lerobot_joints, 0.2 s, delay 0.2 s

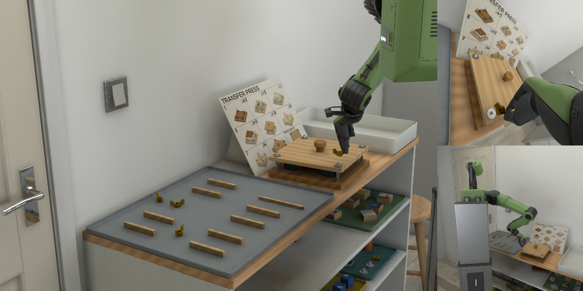R joints -64 56 130 -89 132, 91 -427 128, -13 -3 -99, 4 -100 2, 0, tips 15 40 124, 16 55 126, 6 44 67, -10 41 59. Torso joints 909. Base. Camera 631 1408 766, -8 -95 -31, -100 9 -2
{"j1.pos": -63.6, "j2.pos": 56.1, "j3.pos": 130.4, "j4.pos": -89.2, "j5.pos": 131.9, "grip.pos": 0, "thumb_x.pos": 14.7, "thumb_y.pos": 40.1, "thumb_z.pos": 124.4, "index_x.pos": 16.1, "index_y.pos": 54.8, "index_z.pos": 126.0, "middle_x.pos": 6.4, "middle_y.pos": 43.8, "middle_z.pos": 67.4, "ring_x.pos": -9.8, "ring_y.pos": 41.5, "ring_z.pos": 59.1, "t1.pos": 908.8, "forward.pos": 0.0, "left.pos": 0.0, "turn_left.pos": 0.0}

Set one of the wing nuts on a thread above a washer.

{"j1.pos": -61.8, "j2.pos": 53.9, "j3.pos": 128.9, "j4.pos": -89.1, "j5.pos": 130.1, "grip.pos": 0, "thumb_x.pos": 15.8, "thumb_y.pos": 47.3, "thumb_z.pos": 122.3, "index_x.pos": 17.1, "index_y.pos": 47.0, "index_z.pos": 123.5, "middle_x.pos": 6.3, "middle_y.pos": 43.8, "middle_z.pos": 67.3, "ring_x.pos": -9.8, "ring_y.pos": 41.5, "ring_z.pos": 59.1, "t1.pos": 908.8, "forward.pos": 0.0, "left.pos": 0.0, "turn_left.pos": 0.0}
